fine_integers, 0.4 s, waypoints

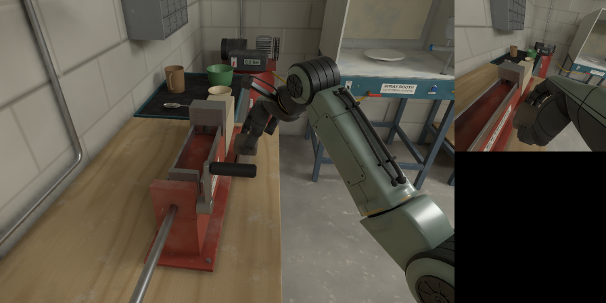R 576 399 194, 1 43 -91, 100 -2 0, 53, tips 20 17 149, 31 89 150, 8 89 150, -14 51 68. Camera -38 362 565, 83 12 -55, 14 -99 -1
57568,39865,19389,-19957,-19652,-4475,5313,1971,1711,14859,3053,8919,15023,828,8947,14971,-1359,5055,6769

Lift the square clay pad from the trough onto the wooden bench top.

57108,38169,10228,-19938,-19671,-4419,3821,2112,3124,14679,2981,8168,14915,815,8330,14798,-1406,5094,6697
